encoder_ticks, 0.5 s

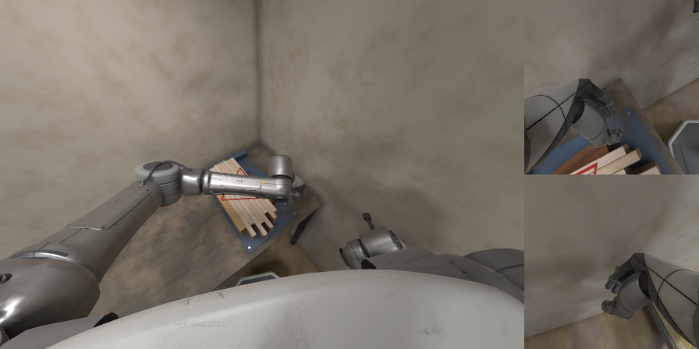R joints -38 16 -8 133 -27 -100 107, 195 -458 127, 10 -3 -99, -23 -97 1, 23, tips 15 31 134, 25 70 135, 7 70 135, -11 71 131. L joints 61 9 -88 96 47 -62 43, 437 -194 140, -19 19 -96, -43 87 26, 35, tips 14 -25 134, 24 -76 136, 7 -76 135, -12 -77 131. Torso joints 924. Base. Head -10 54. Camera 125 -15 804, 57 -10 -81, -18 -98 0
1620,2231,1954,3560,1746,907,3268,23,15,31,134,25,70,135,7,70,135,-11,71,131,2741,2149,1048,3135,2585,1344,2539,35,14,-25,134,24,-76,136,7,-76,135,-12,-77,131,924,0,0,2048,1931,2667

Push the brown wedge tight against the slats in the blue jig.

done
